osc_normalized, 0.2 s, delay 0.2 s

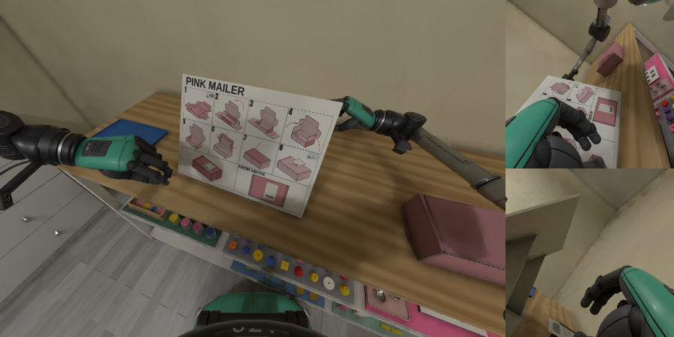R 586 -207 148, 28 78 -56, 19 53 83, 29, tips 15 25 124, 24 69 125, 6 68 125, -10 40 67, -22 39 60. L 370 209 143, 21 -42 -89, 7 91 -41, 15, tips 15 -32 124, 24 -61 125, 6 -62 125, -10 -40 66, -21 -39 60. Base. Head 0 41. Camera 139 0 441, 66 0 -75, 0 -100 0

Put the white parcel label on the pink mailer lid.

[0.061, 0.125, -0.143, 0.090, -0.036, -0.005, 0.40, 0.000, 0.000, 0.000, 0.000, 0.000, 0.000, 0.000, 0.000, 0.000, 0.000, 0.000, 0.000, 0.000, 0.000, 0.000, 0.000, 0.000, 0.000, 0.000, 0.000, 0.000, 0.70, 0.000, 0.000, 0.000, 0.000, 0.000, 0.000, 0.000, 0.000, 0.000, 0.000, 0.000, 0.000, 0.000, 0.000, 0.000, 0.000, 0.000, 0.000, 0.000, 0.000]
